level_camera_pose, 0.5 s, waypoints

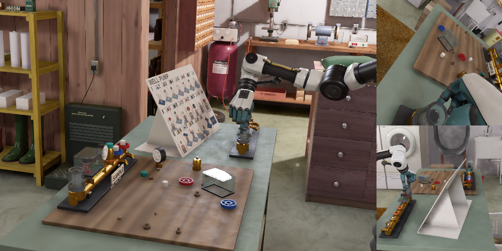R 225 491 1682, 0 100 0, -37 0 -93, 24, tips 15 20 124, 15 73 126, 6 44 74, -10 40 66, -22 39 60. Base. Camera 1482, 1 28 96, 100 -4 0
R556623671500600500463500407024t500500500i500500500m500500500r500500500l500500500 B500500500

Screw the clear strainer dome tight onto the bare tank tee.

R556623671501600501422501438005t504540484i506460482m500500496r500500496l501501496
